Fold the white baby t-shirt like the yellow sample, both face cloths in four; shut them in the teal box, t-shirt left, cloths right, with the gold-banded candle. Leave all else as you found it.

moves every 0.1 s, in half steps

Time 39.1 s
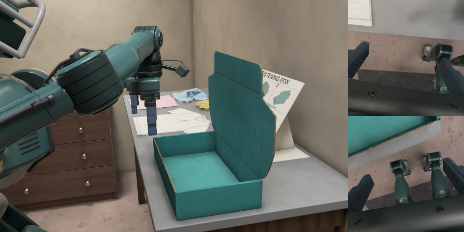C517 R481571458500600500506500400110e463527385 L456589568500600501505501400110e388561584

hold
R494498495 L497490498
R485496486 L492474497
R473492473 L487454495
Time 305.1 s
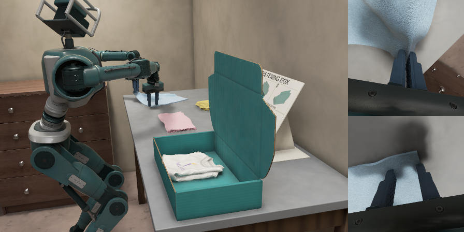C517 R463625712493599513414500449034e458560631 L436614751500600500416500445004e364560773

R499508502
hold
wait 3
R499508502500500500490
R499508502500500500490
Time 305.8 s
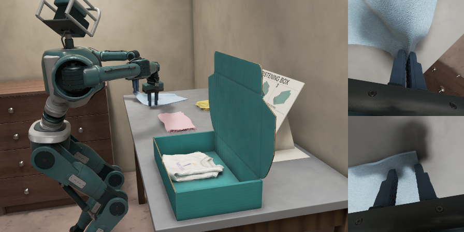C517 R463625712493599513414501449025e458560631 L435614751500600500416500445004e364560773

R500508500499500502490
R500508500499500502490
R500508500500500500490
R498508499500500500492
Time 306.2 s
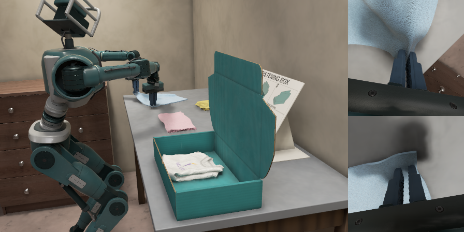C517 R463625713493599513414501449007e458560632 L435614751500600500416500445004e364560773

R498508499500500500495
hold
hold
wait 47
R495508491499502502500 L501502496500504500500
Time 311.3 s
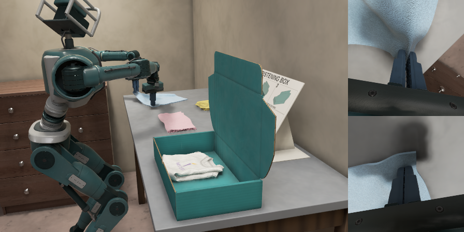C517 R462625712493599513414501449000e458560631 L435614751500600500416500445004e364560773

R490508480496506502500 L501504488500508500500
R485506470496508499500 L502504481499512502500
R483506464496510499500 L503504477499512502500
R479506458497512500500 L504504475500514500500
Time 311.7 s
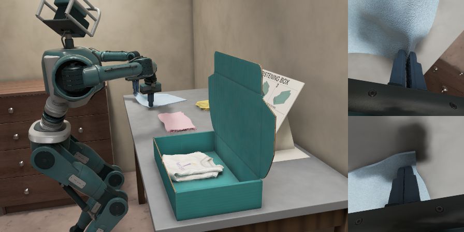C517 R459625707494599511411500454000e462559627 L436615747499600500413499452004e366560773

R479506456497512500500 L504506475500514500500
R477506454496512499500 L504506472500514500500
R476506453496514499500 L505506471500516500500
R476506453496514499500 L504506472500516500500
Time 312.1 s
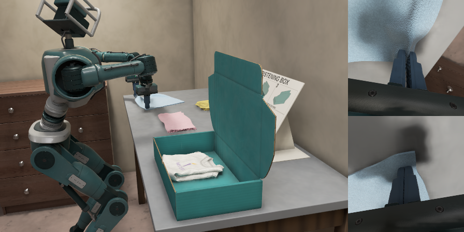C517 R455625697496599510407500463000e466556620 L437616741499600500408500461004e369561773

R476506453496514499500 L504506472500516500500
R476506453494512501500 L504506472500514500500
R477504454496512502500 L504506472500514500500
R481504457497512500500 L504506475500514500500
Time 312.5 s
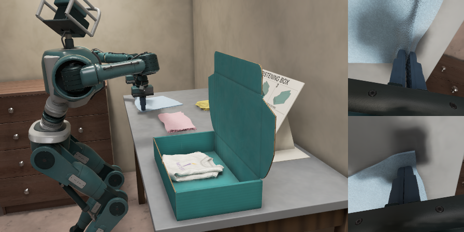C517 R451625689497600508404500471000e469553613 L438617736499600500404500471004e373561773

R481504460497512500500 L503504477500512500500e514496501
R483504466496510499500 L503504480498510499500e513496500
R487504472497508500500 L502502484500510500500e513496500
R491504483497504500500 L502502491
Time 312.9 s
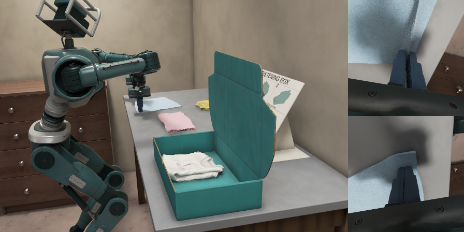C517 R448625682498600507403500477000e470551609 L438618732500600500403500478004e376561773

L501500498500502500500
hold
hold
L494506501
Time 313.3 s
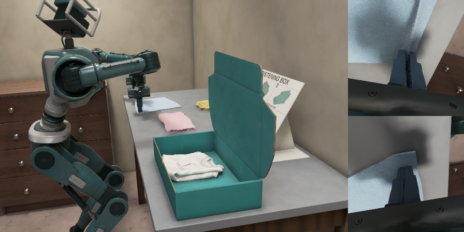C517 R447625682498600507403500477000e470551609 L438618732500600500403500477004e376561773

L490514503
L488518503
L488518503
L488516503
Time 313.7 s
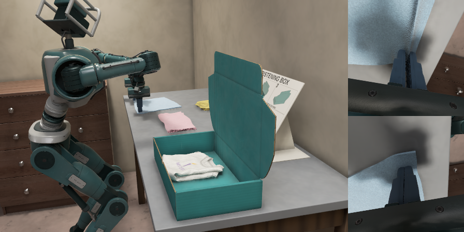C517 R447625682498600507403500477000e470551609 L436622732500600500403500477004e374561773

L488516503
L492510504
hold
hold
hold
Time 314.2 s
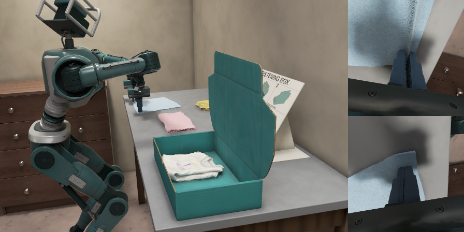C517 R447625682498600507403500477000e470551609 L434623732500600500403500477004e372562773

L500500503500500500540
hold
hold
hold
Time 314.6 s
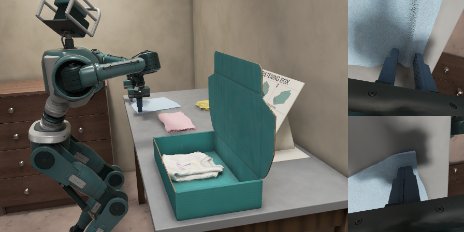C517 R447625682498600507403500477000e470551609 L434623732500600499403500477025e372562773

L501500498
hold
hold
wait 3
R500492497497500500540 L500488500500500500540
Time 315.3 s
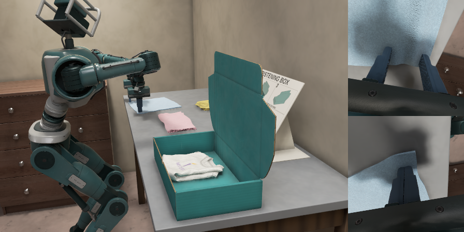C517 R447625682498600507403500477000e470551609 L434623732500600500403500477044e372562773

R500480497496500499540 L500474500501500498540
R501462498493500499540 L499456502501500498540
R503450500491500498538 L500448503500500500540
R504446501493500499500 L502444504500500500536
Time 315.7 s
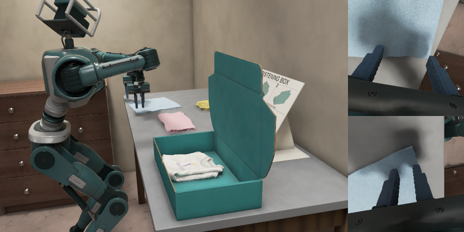C517 R448619682499600503403499477022e469547610 L434617732500600500403500477068e371560773

R505450504496500499500 L505448507
R508452506 L508448509
R511454509498500499500 L511450511
R515456510 L516450515
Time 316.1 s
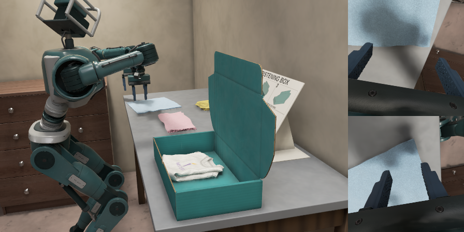C517 R449609683500600500403500478047e468542610 L436606734501600500403501477100e372559773

R520456513 L520452516
R525456517 L526454518
R529458518 L530454521
R532460520 L534456524
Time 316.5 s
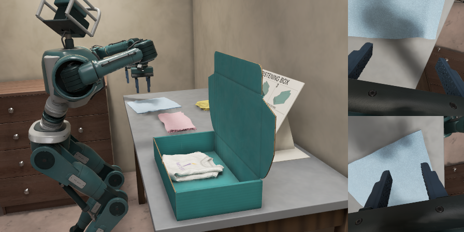C517 R454599686500600500403500478047e466539612 L441595738501600500403501478100e377557773

R537462524 L537458527
R540464526 L541458529
R543464529 L544460532502500501500e539482492
R548466530 L548462533
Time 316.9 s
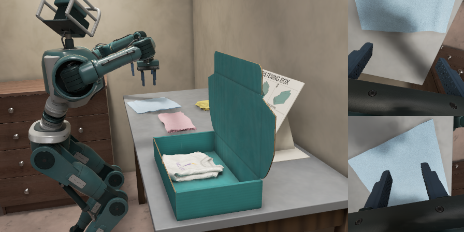C517 R462591692499600500403499477047e464537616 L449586744500600500403500478100e384555772

R548470530 L550466534
R540476526 L542472531
R531484519 L531480522
R517492511 L517490511
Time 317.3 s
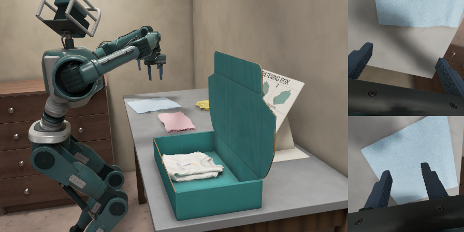C517 R470586697499600500403499477047e460537623 L458580751500600500403500478100e391552770

hold
R502500501
hold
R501502498 L500502500500500500460
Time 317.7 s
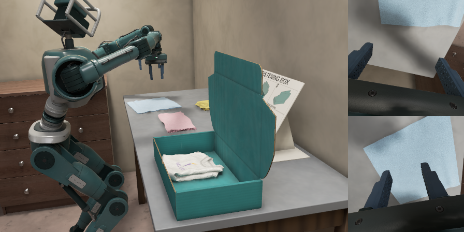C517 R471585698500600500403500477047e460537624 L459580751500600501403500478100e392552770

R500510497500498500500 L497510495500498500460
R499520494 L491522488500496500460
R501532493500496500500 L488536480500496500460
R499540492500494500500 L486546476500494500465
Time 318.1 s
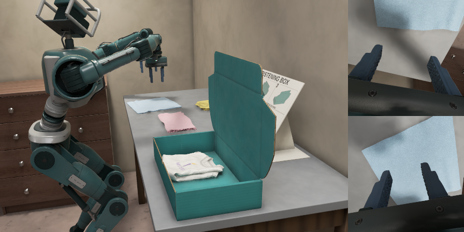C517 R471590696500600500403500475047e461538622 L457585748500600501403500475068e390554770

R499546492500492500500 L484552475498494499500
R500548490500492500500 L486554476498492499500
R499546492500492500500 L486552479499492502500
R498546493500494500500 L489552481499492502500
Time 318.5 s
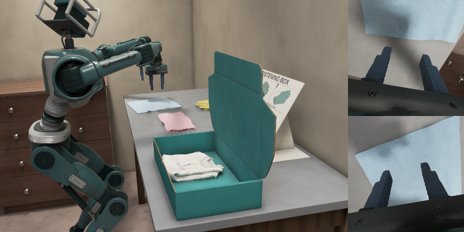C517 R471599695500600500404500470047e464543620 L454594744500600500404500471046e387557771

R501546493500494500500 L491554483500494500500
R501548493500494500500 L490554484500494500500
R499546494500492500500 L491554485500494500500e492508504
R500546497500492500500 L495554491498492499500e492506501
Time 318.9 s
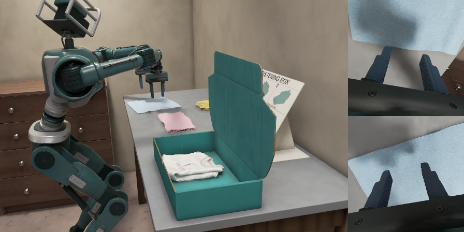C517 R471608693500600500406500466047e465548619 L452606740500600500406500466046e385559772

R500546497500492500500 L496554492498492499500
R500548497500494500500 L497554495500494500500
R500546500501496498500 L498554496500496500500
R500544500 L498554499500496500500
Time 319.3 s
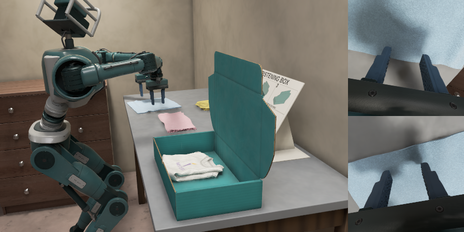C517 R471618693500600500408500462047e466553619 L452617739500600500408500462046e385562772

R500538500500498500500 L500546500
R500528500 L500534500
R500514500 L500516500
hold
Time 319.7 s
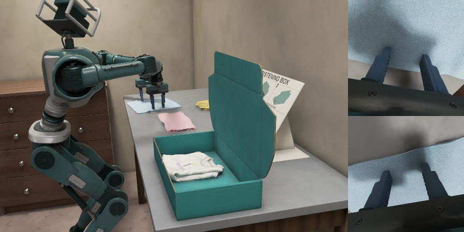C517 R471624693500600500408500461047e466556619 L452624739500600500408500461046e385564772

R500500500
L500500500
hold
R500502500 L500504500
R500506500 L500506500
